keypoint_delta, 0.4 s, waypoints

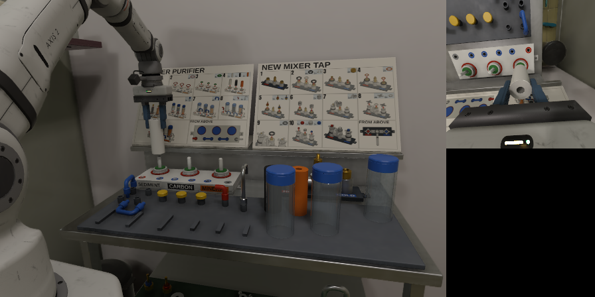R -220 153 926, 0 100 0, -97 -1 25, 41. Camera 343, -1 25 97, 100 4 0

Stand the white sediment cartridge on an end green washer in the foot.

R500517501493500501507501497
